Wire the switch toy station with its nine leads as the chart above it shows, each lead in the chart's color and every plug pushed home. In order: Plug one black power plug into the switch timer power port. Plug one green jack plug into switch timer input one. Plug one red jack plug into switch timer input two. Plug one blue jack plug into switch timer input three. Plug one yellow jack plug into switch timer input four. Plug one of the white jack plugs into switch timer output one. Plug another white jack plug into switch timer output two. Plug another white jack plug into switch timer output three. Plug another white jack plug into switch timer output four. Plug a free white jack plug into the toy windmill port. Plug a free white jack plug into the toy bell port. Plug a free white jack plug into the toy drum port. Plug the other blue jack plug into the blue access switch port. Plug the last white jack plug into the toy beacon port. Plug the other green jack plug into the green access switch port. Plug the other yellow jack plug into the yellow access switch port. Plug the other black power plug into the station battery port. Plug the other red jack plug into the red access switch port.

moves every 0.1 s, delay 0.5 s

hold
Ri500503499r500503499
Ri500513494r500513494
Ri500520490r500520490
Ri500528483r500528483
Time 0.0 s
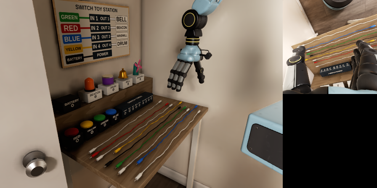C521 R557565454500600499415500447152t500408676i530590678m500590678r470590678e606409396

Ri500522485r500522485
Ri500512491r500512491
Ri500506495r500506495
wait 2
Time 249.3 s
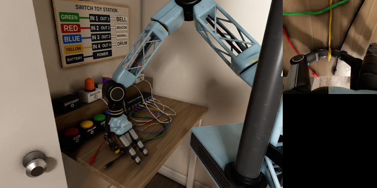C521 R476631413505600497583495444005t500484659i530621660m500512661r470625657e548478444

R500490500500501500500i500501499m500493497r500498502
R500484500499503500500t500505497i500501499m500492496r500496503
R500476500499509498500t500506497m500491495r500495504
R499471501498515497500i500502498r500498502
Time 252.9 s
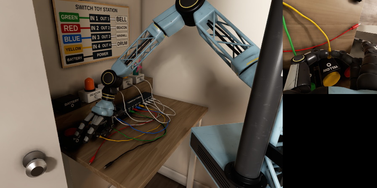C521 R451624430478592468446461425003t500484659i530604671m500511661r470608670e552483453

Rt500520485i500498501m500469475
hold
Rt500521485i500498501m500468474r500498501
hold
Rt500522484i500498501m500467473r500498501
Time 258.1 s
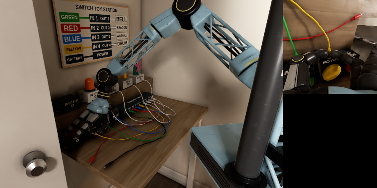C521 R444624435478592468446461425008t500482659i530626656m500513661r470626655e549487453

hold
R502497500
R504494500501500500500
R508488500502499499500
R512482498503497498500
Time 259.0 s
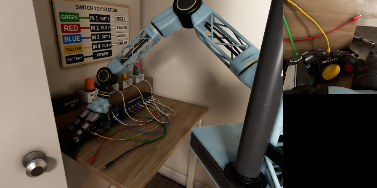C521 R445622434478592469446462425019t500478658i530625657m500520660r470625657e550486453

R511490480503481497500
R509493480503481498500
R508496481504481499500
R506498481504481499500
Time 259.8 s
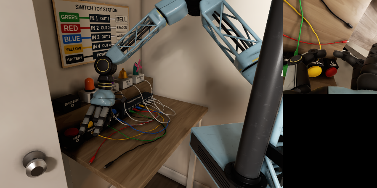C521 R457609423494596473481473406019t500478658i530625657m500520660r470625657e555474444

R505500481504482500500
R505500481504482500500
R505501480503481501500
R505502480503481501500
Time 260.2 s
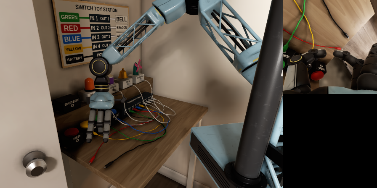C521 R460609414502598479511479403019t500478658i530625657m500520660r470625657e551472440

R506504480503482502500
R505505478503482502500
R506508477503481502500
R506512478503481502500
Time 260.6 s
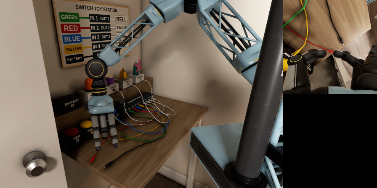C521 R462609406506599485537484408019t500478658i530625657m500520660r470625657e548471437

R507517477503482502500
R506519478503484503500
R505516483502488502500
R503510489501492501500
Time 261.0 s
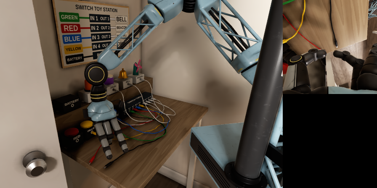C521 R464611397506599491560489421019t500478658i530625657m500520660r470625657e546471434

R502505495
hold
hold
hold
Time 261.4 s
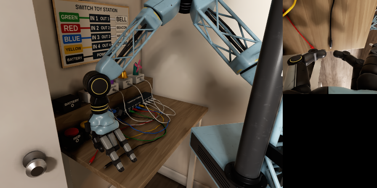C521 R466618389505600497577494436019t500478658i530625657m500520660r470625657e540472431

R501502501
R503505503
R506511505500501500500
R509516507
R509520507500501500500
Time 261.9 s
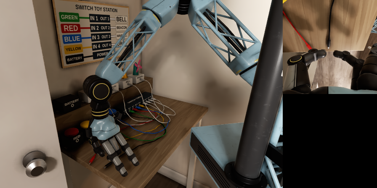C521 R467620388505600497579494439019t500478658i530625657m500520660r470625657e539473430

R506519506
R503516503
R501513501e494509505
R501509500e496508505
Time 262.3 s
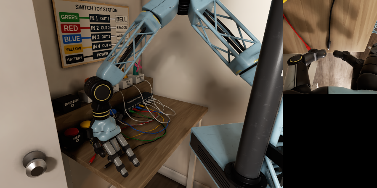C521 R468623389505600497578495438019t500478658i530625657m500520660r470625657e539474431

R501506500
R500502500
hold
Rt500500501
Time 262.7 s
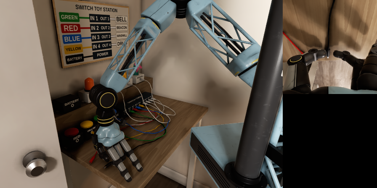C521 R470629391505600497578494438019t500478658i530625657m500520660r470625657e537476432

hold
Rt500501501m500498500
R501499500t500504501m500495500
R501497499
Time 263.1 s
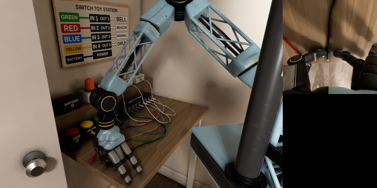C521 R470632391504600497578495438018t500478657i530625657m500520660r470625657e536478434

Rt500504500m500495500
R500498500t500504500m500495500
Rm500495500
Rt500504500m500495500
Rt500502498i500499501m500495497r500499501
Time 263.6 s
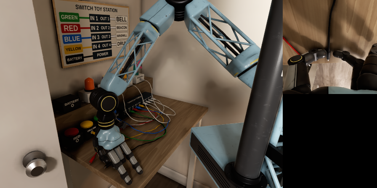C521 R470632391504600497578495438013t500480658i530625657m500517660r470625657e536478434

Ri500498502r500498502
Rt500503498i500497503m500494497r500497502
R500499500t500504498r500497502
R500496500i500497502m500493497r500498502
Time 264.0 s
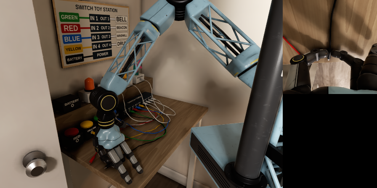C521 R470631391505600497578495438006t500484658i530625657m500513660r470625657e536478434

R500490500500502500500t500505498i500498502r500496504
R500484500500504500500i500497502m500492496r500495504
R500475501499509499500t500506497i500496503m500491495r500498501
R498466504498514499500
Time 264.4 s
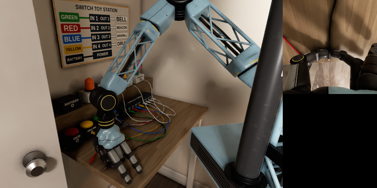C521 R470631391505600497578495438004t500484658i530623659m500511660r470622659e536478434

R493459509498518498500t500507496i500496503m500489494r500498502
R488456515498520498500
R484456518497520498500t500508496i500497502m500488493r500495503
R483457522497520498500m500487493r500501499
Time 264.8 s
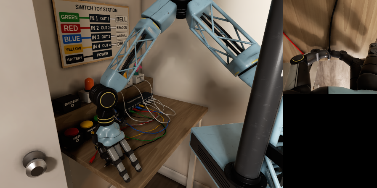C521 R470627391504600497576495436004t500484658i530620661m500511660r470618663e538476433

R482462522497520498500t500509495i500498501m500486492r500502499
R481468522497521499500r500498501
R481475523497521499500t500510494i500499501m500485491r500498502
R482480524497520499500i500499501m500484490r500501499
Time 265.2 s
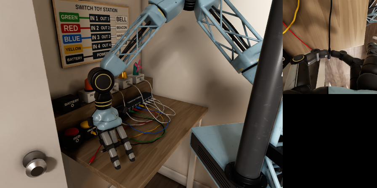C521 R468612394505600494559492420004t500484658i530615664m500511660r470617664e547469432

R481485523497520499500
R481489522497520500500t500511493i500498501m500483489r500504497
R481493523497520500500
R480495524497520500500t500512493i500498501m500481489
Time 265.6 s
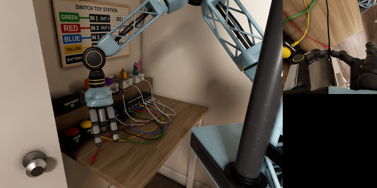C521 R459595404504599487530487405004t500484658i530613666m500511660r470614666e553465432

R480497523498520501500
R481499523498520501500t500513492i500498501m500480487
R481500523498520501500
R480500525497521501500t500514491i500498501m500479486r500499501
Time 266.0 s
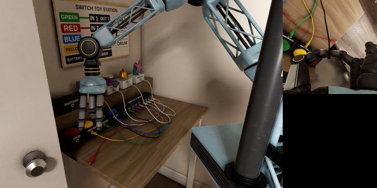C521 R452589413501598482502482402004t500484658i530611667m500511660r470614666e553466434

R479501525497521502500
R478502525498519502500i500499501m500478485
R477506523499515502500t500515490i500499501m500477484
R477508520499510502500
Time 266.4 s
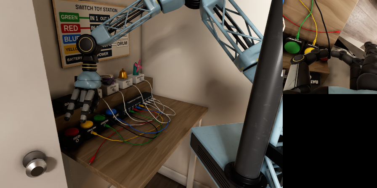C521 R445588421496598480477479405003t500484658i530610668m500511661r470616664e551468435

R484507514500505501500t500516490i500498502m500476483r500499501
R490505508
R495502502t500517489i500498501m500474482
R499501501
